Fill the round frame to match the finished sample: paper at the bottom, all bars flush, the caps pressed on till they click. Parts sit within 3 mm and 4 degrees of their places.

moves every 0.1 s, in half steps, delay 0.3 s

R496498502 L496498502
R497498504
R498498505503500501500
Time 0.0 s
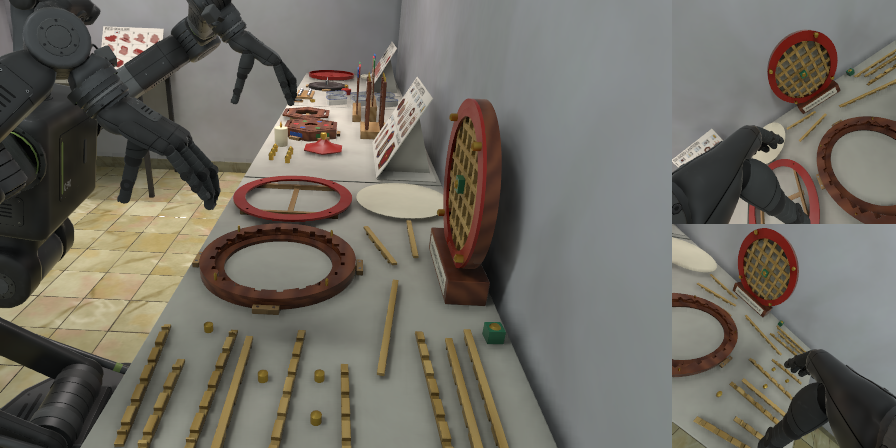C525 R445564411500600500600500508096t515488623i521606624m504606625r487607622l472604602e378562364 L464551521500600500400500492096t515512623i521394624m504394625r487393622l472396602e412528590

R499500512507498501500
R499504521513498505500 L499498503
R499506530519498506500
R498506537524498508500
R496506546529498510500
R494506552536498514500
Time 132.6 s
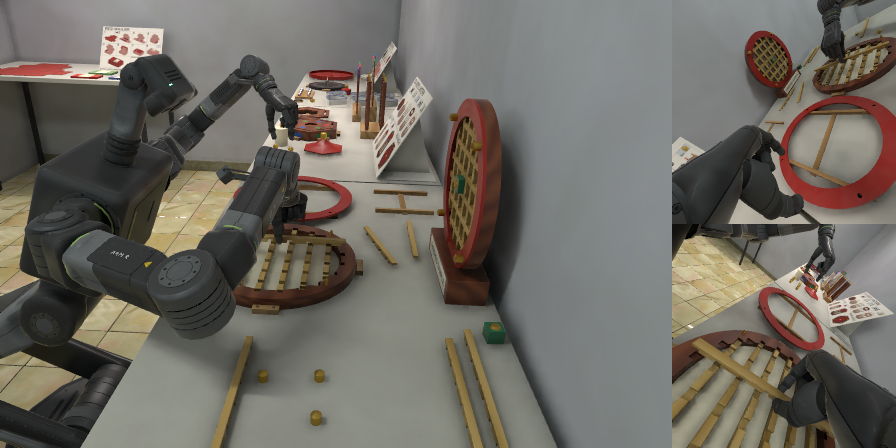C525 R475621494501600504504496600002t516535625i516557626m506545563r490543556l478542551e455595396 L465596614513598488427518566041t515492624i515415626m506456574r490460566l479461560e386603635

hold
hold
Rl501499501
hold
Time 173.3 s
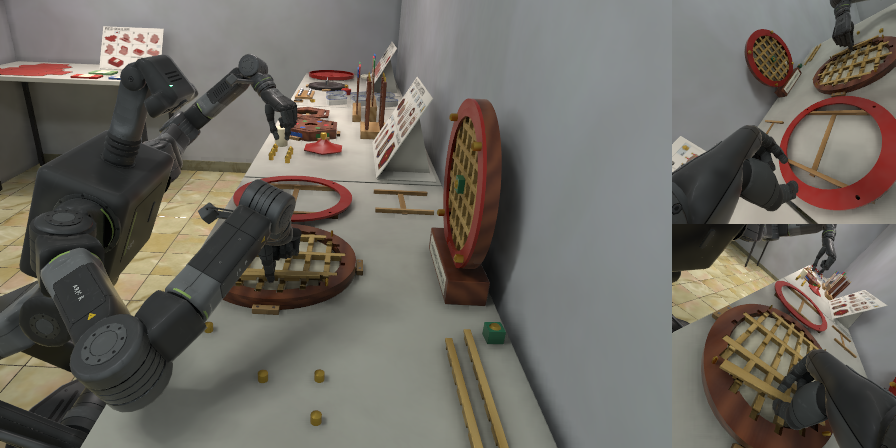C525 R474623462500600505504495600001t515534624i517557625m507545563r490543556l478542551e437607376 L464596613513599489426517565015t515474624i515431625m506457574r490460566l478461559e383601634

hold
hold
R499500498
hold
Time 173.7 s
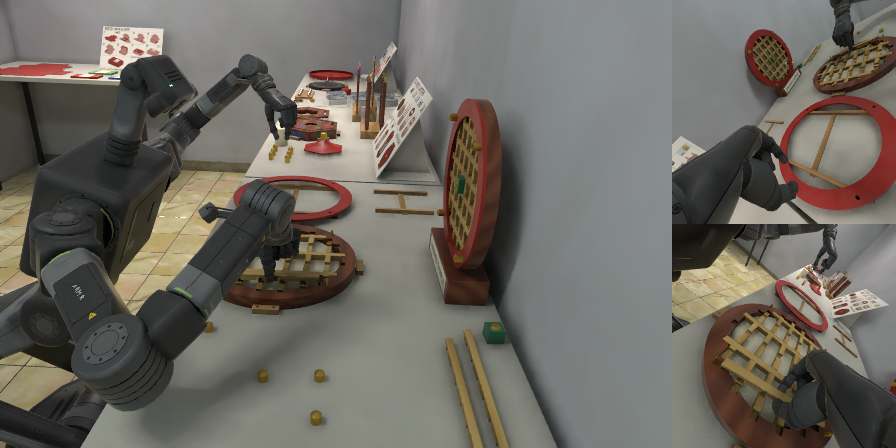C525 R474623462500600505504495600001t516534624i517557625m507545563r490543556l478542551e437607376 L464596613513599489426517565015t515474624i515431625m506457574r490460566l478461559e383601634

hold
hold
Rt500510497i501492497l501499501
hold
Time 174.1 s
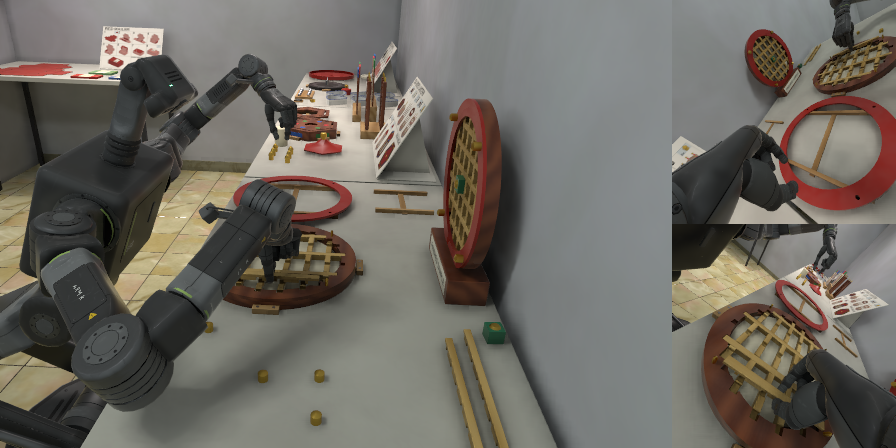C525 R474624462500600505504495600001t516534624i517557625m507545563r490543556l478542551e437608376 L464596613513599489426517565015t515474624i515431625m506457574r490460566l478461559e383601634

hold
Rt501509497l501499501
hold
Rt502509497
hold
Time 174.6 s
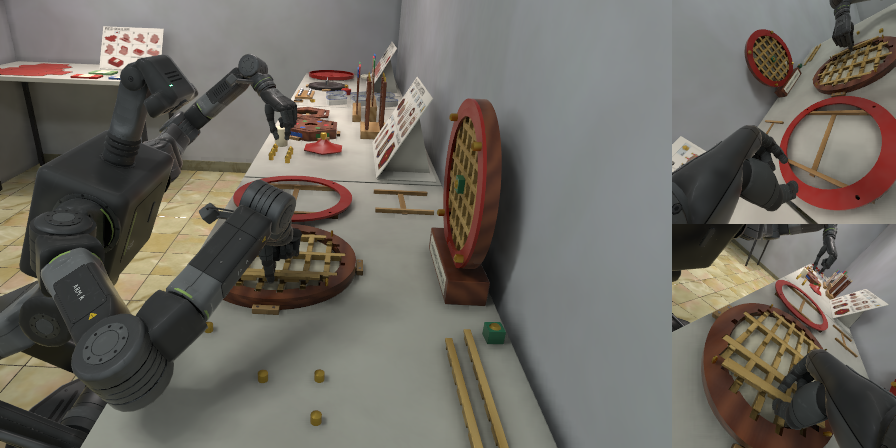C525 R474624462500600505504495600001t515535624i516557625m507545563r490543556l479541551e437608376 L464596613513599489426517565015t515474624i515431625m506457574r490460566l478461559e383601634

hold
hold
R498500496
R500502496501502497500
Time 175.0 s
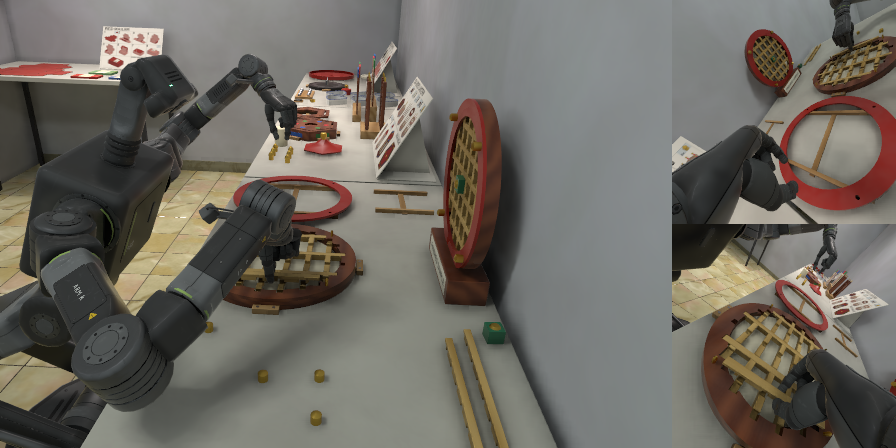C525 R474624462500600505504495600001t516535624i516557625m507545563r490543556l479540552e437608376 L464596613513599489426517565015t515474624i515431625m506457574r490460566l478461559e383601634

R500504496501504497500e492496493
R499506498
R499508498
R499510498
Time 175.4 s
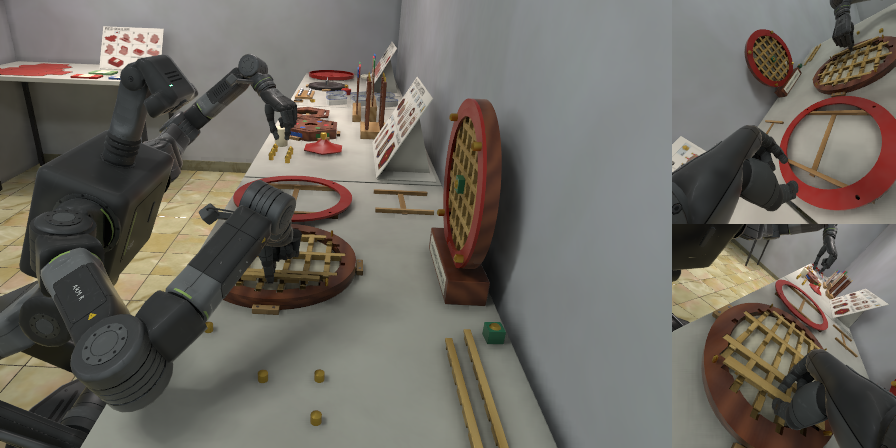C525 R474624462501600505504495600001t516535624i516557625m507545563r490543556l479540552e436608376 L464596613513599489426517565015t515474624i515431625m506457574r490460566l478461559e383601634

R498508496
R496504497
hold
R496502500
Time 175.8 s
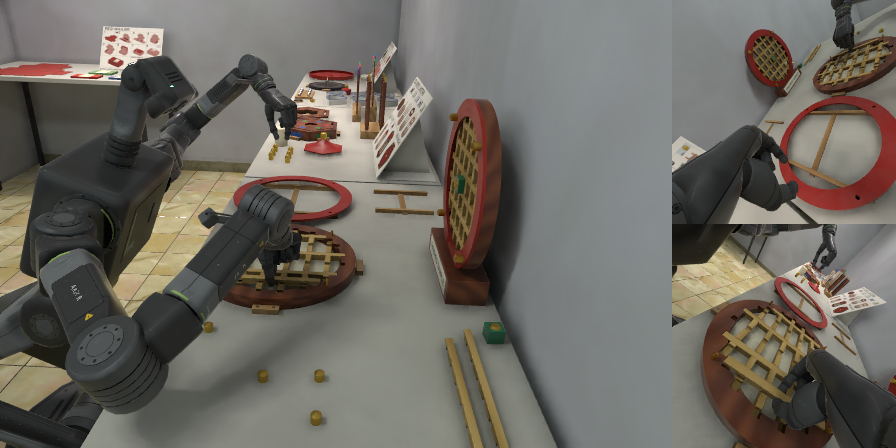C525 R474626462501600505505495600001t516535624i516557625m507545563r490543556l479540552e436608375 L464596613513599489426517565015t515474624i515431625m506457574r490460566l478461559e383601634

R498502501
R499502503
R499498498
hold
hold
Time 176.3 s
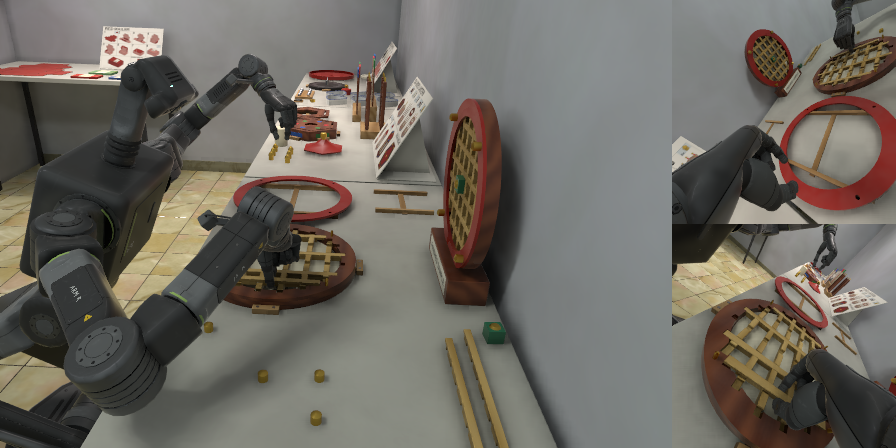C525 R474626462502600505506495600001t516535624i516557625m507545563r490543556l479540552e436608375 L464596613513599489426517565015t515474624i515431625m506457574r490460566l478461559e383601634

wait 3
R496494497
R496490497
R499486498
R499486498
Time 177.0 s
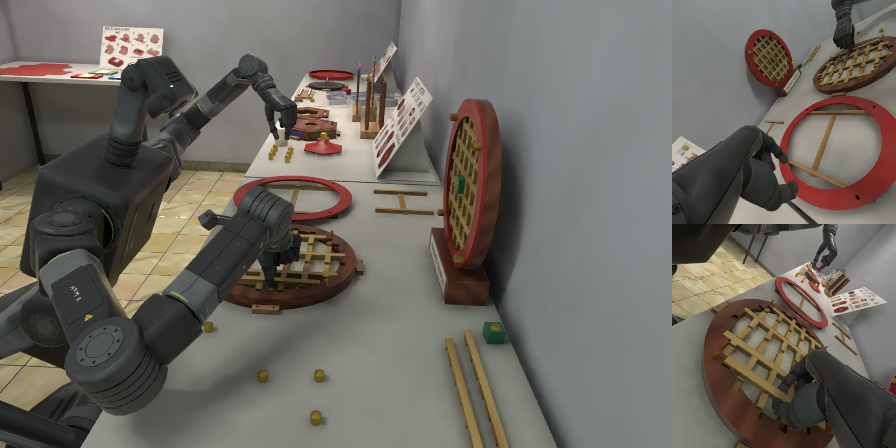C525 R474626462501600505505495600001t516535624i516557625m507545563r490543556l479540552e436608375 L464596613513599489426517565015t515474624i515431625m506457574r490460566l478461559e383601634

hold
R497494499
hold
hold
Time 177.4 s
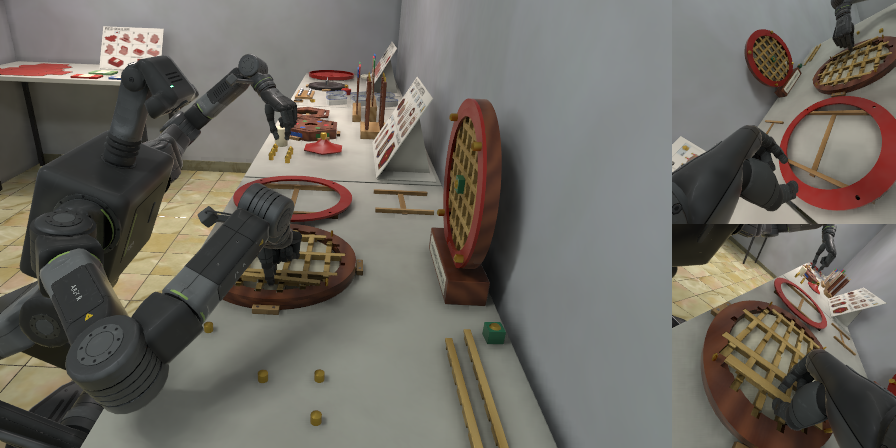C525 R474624462502600505505495600001t516535624i516557625m507545563r490543556l479540552e436607375 L464596613513599489426517565015t515474624i515431625m506457574r490460566l478461559e383601634

hold
hold
R497498499501500497500
R497500499500498491500
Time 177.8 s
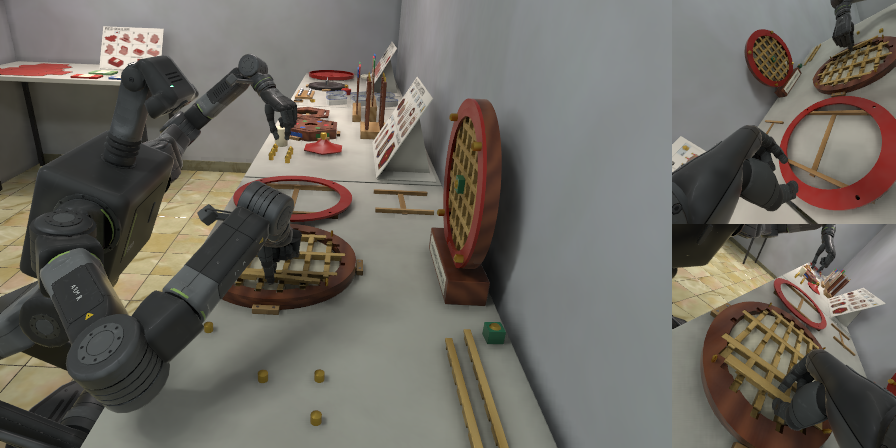C525 R474624462501600505505495600001t516535624i516557625m507545563r490543556l479540552e436607376 L464596613513599489426517565015t515474624i515431625m506457574r490460566l478461559e383601634

R496502500499498485500
R496504500500498487500
R497506499
R499510498
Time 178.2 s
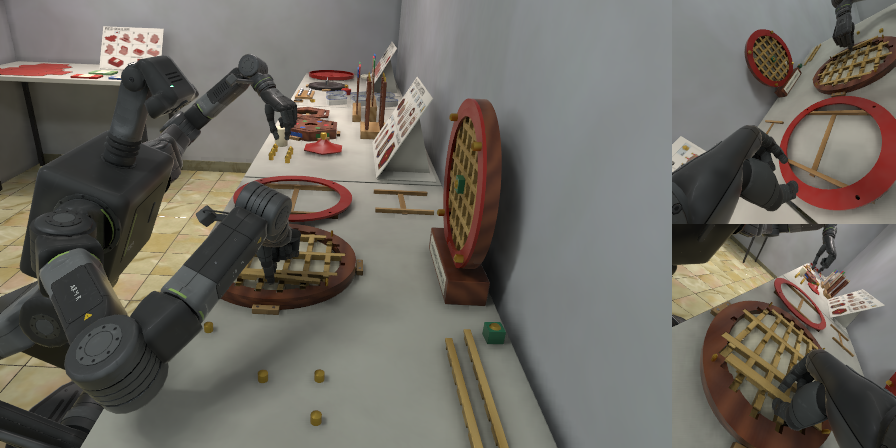C525 R474624462506600505504495600001t516535624i516557625m507545563r490543556l479540552e435607375 L464596613513599489426517565015t515474624i515431625m506457574r490460566l478461559e383601634

R499510498
R498506496
hold
hold
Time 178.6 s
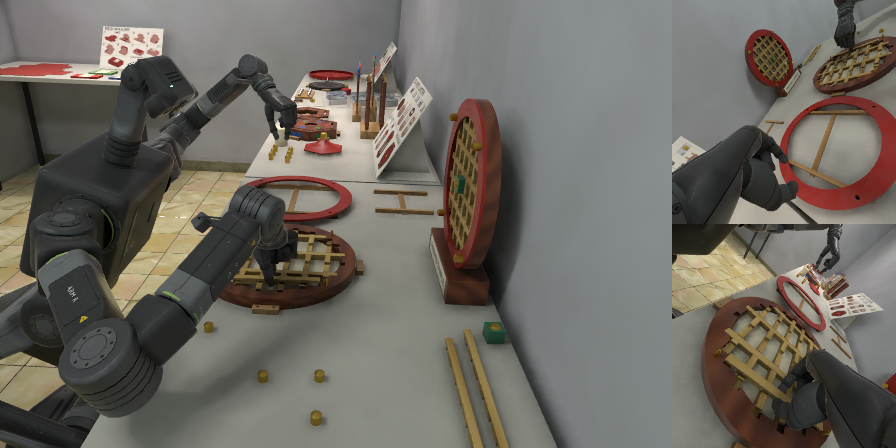C525 R474626462509599506504494600001t516535624i516557625m507545563r490543556l479540552e434608374 L464596613513599489426517565015t515474624i515431625m506457574r490460566l478461559e383601634

R498500501
R499500503
hold
hold
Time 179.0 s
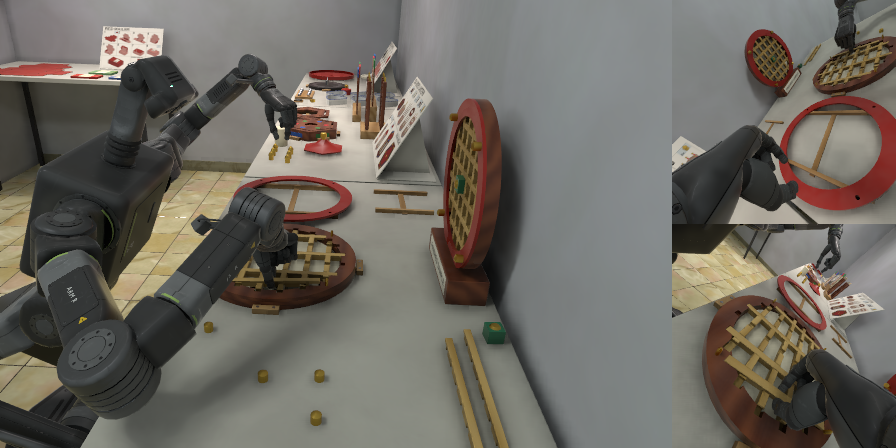C525 R474627462509599506504494600001t516535624i516557625m507545563r490543556l479540552e434608374 L464596613513599489426517565015t515474624i515431625m506457574r490460566l478461559e383601634

R499498498
R497500495
hold
hold
R496498502
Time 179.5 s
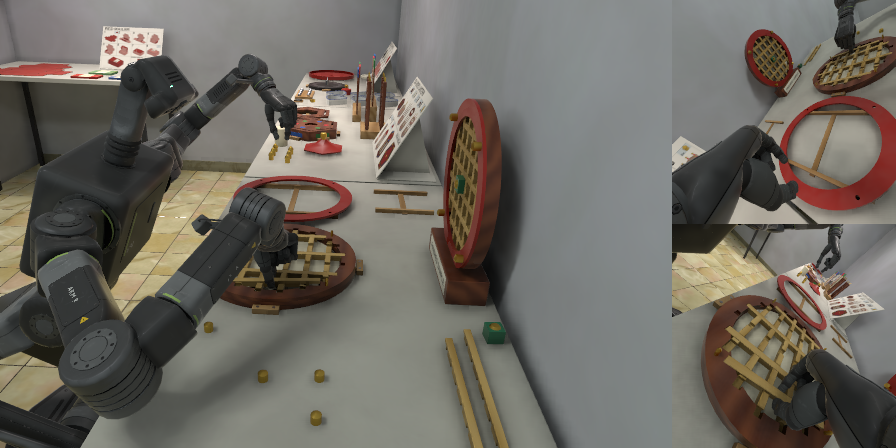C525 R474627462509599506504494600001t516535624i516557625m507545563r490543556l479540552e434608374 L464596613513599489426517565015t515474624i515431625m506457574r490460566l478461559e383601634

R497498504
R500500504
R500500500
R501500497
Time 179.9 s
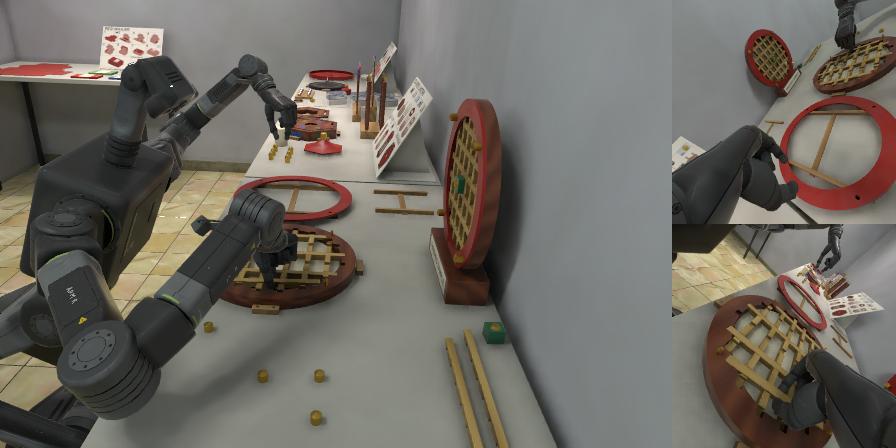C525 R474627462509599506504494600002t516534624i516557625m507545563r490543556l479540552e434608374 L464596613513599489426517565015t515474624i515431625m506457574r490460566l478461559e383601634

hold
R498500496
R496504497
R497506499
